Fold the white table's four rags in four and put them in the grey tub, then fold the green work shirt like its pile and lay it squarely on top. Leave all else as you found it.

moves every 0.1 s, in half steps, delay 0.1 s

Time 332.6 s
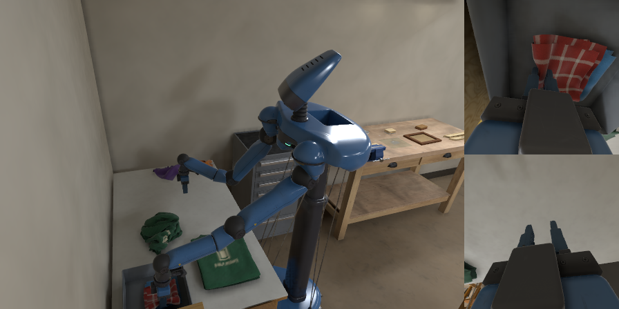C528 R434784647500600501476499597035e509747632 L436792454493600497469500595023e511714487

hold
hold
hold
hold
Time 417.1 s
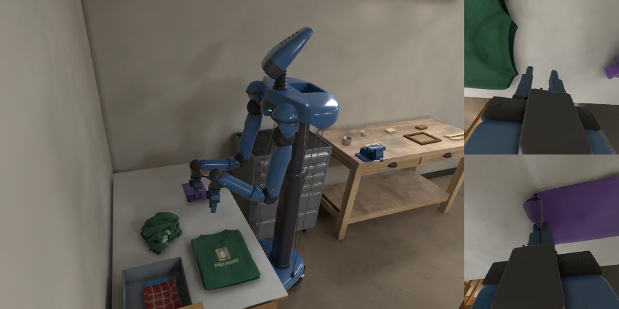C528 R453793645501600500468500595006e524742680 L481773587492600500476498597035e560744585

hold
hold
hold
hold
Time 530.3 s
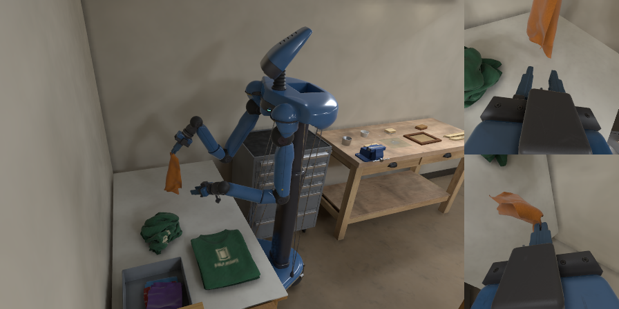C528 R419712643440578484424438482002e498731671 L450763619423544547552500586034e575745585

L461498520498492499500
L461500520500492497500
L461500517498490496500
L462498518497490497500
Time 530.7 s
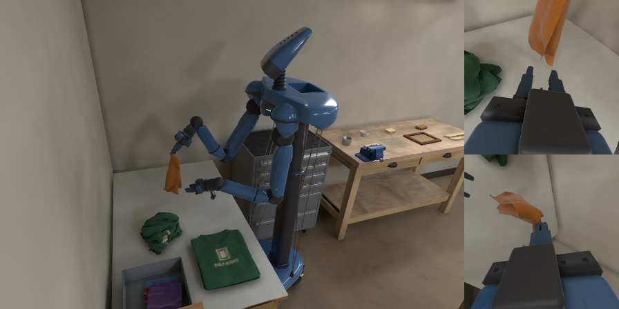C528 R419712643440578484424438482002e498731671 L441763623421545541546500589034e566745586

L463500517498492499500
L463502517498492499500
L463508517
L463514517
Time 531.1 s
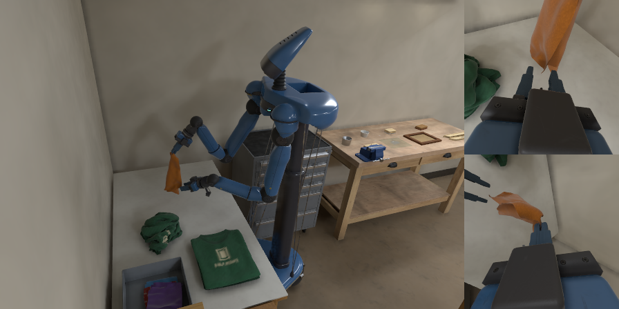C528 R419712643440578484424438482002e498731671 L433763627419547535540501592034e558744588

L463522514
L467524512
L481514508
L495504503
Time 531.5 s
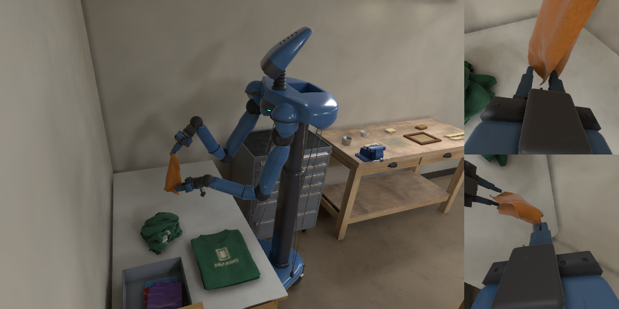C528 R419712643440578484424438482002e498731671 L425767631419547534539501592034e550743591

hold
hold
hold
hold
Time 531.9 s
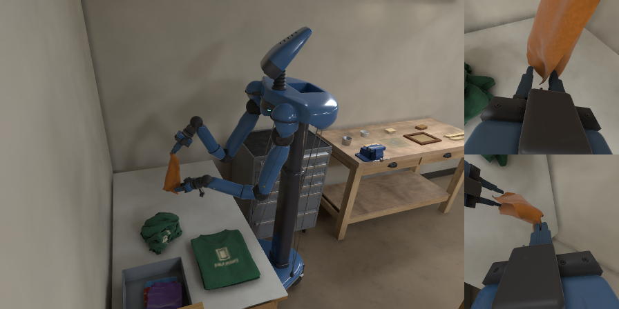C528 R419712643440578484424438482002e498731671 L424768631419547534539501592034e549743591

hold
L500500500500500500495
hold
hold
hold
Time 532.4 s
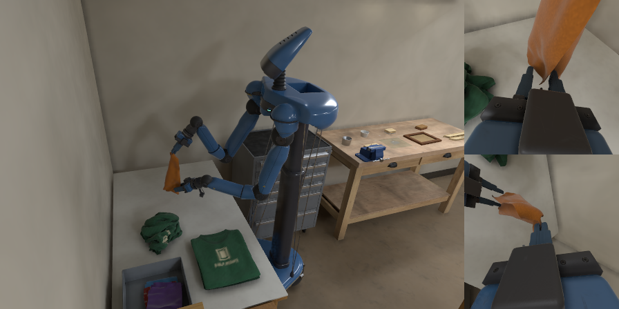C528 R419712643440578484424438482002e498731671 L424768631419547534539501592034e549743591

L500498500500500500495
hold
L500500500500500500495
hold
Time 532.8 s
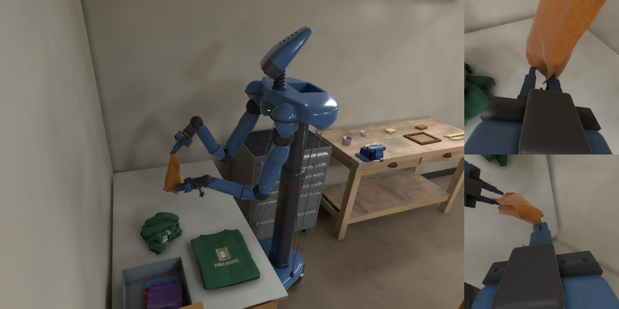C528 R419712643440578484424438482002e498731671 L424768631419547534539501592025e549743591

L503498500500500500495
hold
L500500500500500500495
hold
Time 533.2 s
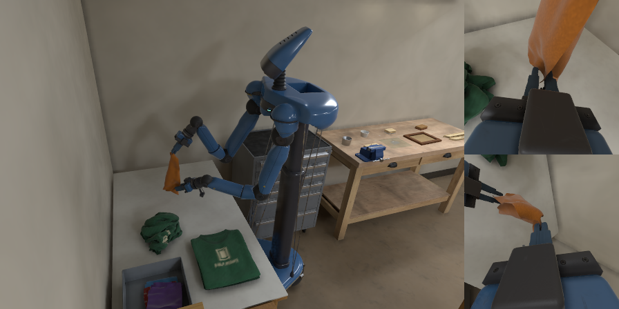C528 R419712643440578484424438482002e498731671 L424768631419547534539501592015e549743591

L500500500500500500497
hold
L500498500500500500497
L500498500
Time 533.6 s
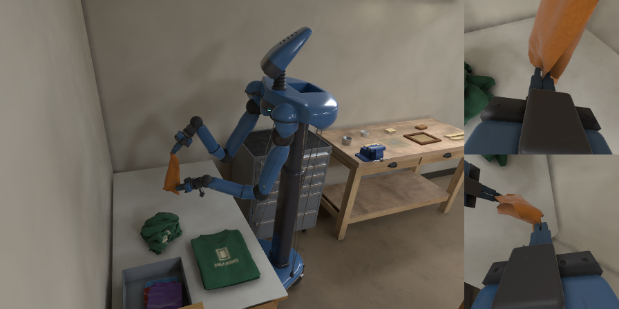C528 R419712643440578484424438482002e498731671 L424768631419547534539501592006e549743591

hold
hold
hold
L502500501500500500505
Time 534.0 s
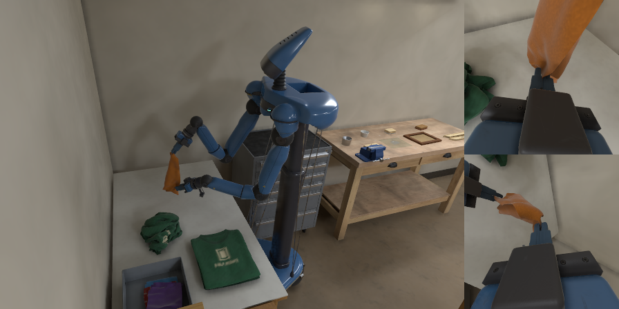C528 R419712643440578484424438482002e498731671 L424768631419547534539501592005e549743591

hold
hold
hold
hold
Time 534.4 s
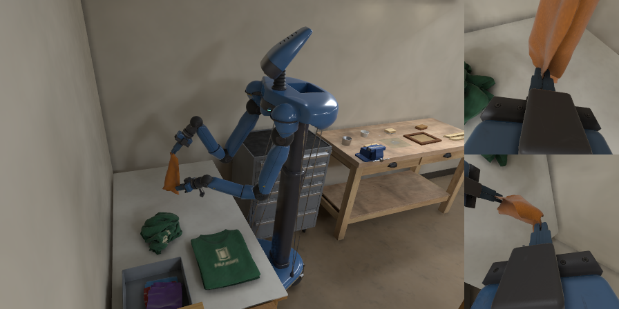C528 R419712643440578484424438482002e498731671 L424768631419547534539501592005e549743591

hold
hold
hold
hold
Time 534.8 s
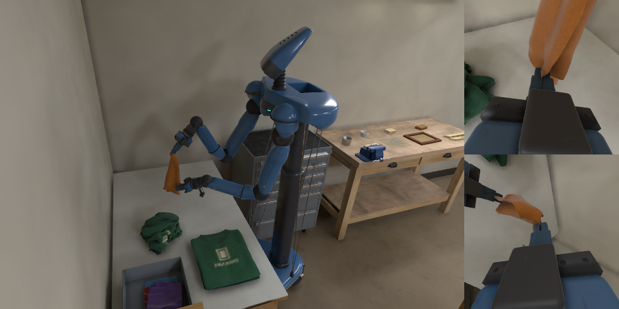C528 R419712643440578484424438482002e498731671 L424768631419547534539501592005e549743591

hold
hold
L499500502
hold
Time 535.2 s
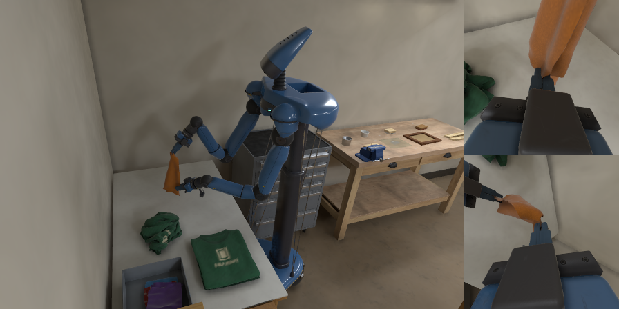C528 R419712643440578484424438482002e498731671 L424768631419547534539501592005e549743591

hold
hold
hold
hold
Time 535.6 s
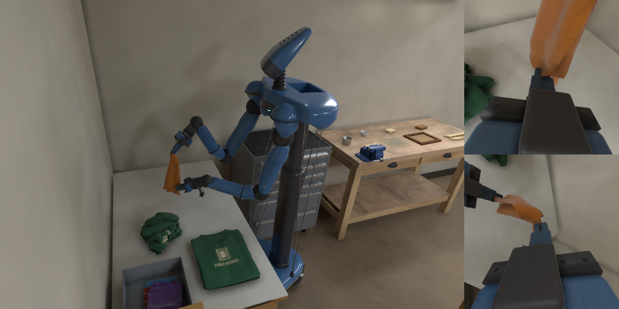C528 R419712643440578484424438482002e498731671 L424768631419547534539501592005e549743591

hold
hold
hold
hold
